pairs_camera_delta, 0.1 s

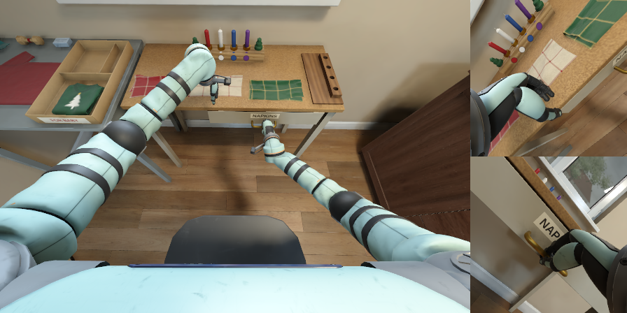R 136 -139 784, 0 -17 99, 0 -99 -17, 0, tips 13 36 104, 18 44 106, 4 42 104. L -83 -232 661, -1 61 79, -5 79 -61, 26, tips 12 -20 105, 18 -58 106, 3 -59 105. Base. Head 0 55. Camera 1313, 0 -43 -90

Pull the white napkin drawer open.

R: position x=-1 y=+2 z=-3 rotation rx=+0.1 ry=+0.0 rz=-0.1 thumb thumb_x=+4 thumb_y=+27 thumb_z=-16 index index_x=-2 index_y=-23 index_z=-12 middle middle_x=+0 middle_y=-6 middle_z=-3 | L: position x=+0 y=+1 z=-1 rotation rx=+0.1 ry=+0.0 rz=+0.0 grip=-1 thumb thumb_x=+0 thumb_y=+0 thumb_z=+0 index index_x=+0 index_y=+0 index_z=+0 middle middle_x=+0 middle_y=+0 middle_z=+0 | base forward=+0 left=+0 turn_left=+0.0
